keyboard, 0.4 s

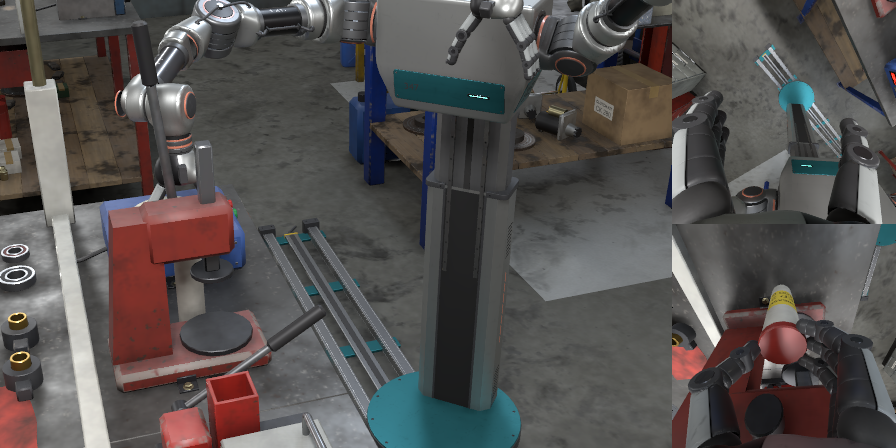R -290 838 1612, 4 100 -9, 95 -1 30, 49, tips 0 -35 144, 23 22 145, 0 32 146, -23 23 146. L 280 531 1647, 0 100 0, -90 0 43, 126, tips 0 76 145, 23 -74 147, 0 -74 147, -23 -74 147. Base. Camera 1074, 0 46 89, 100 0 0

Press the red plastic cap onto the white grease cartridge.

R> r27 x15
